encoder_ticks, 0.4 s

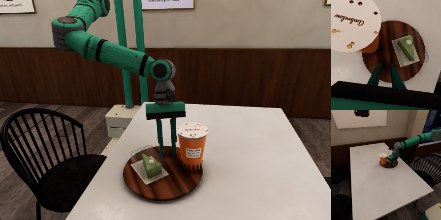R joints -6 79 -103 76 -115 69 72, 635 467 779, 27 8 -96, 28 -96 0, 30. Camera 1274 594 1249, -88 -18 -43, -18 98 -3
1985,2942,880,2908,744,2834,2870,30

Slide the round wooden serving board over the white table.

2009,2932,861,2994,726,2853,2931,30
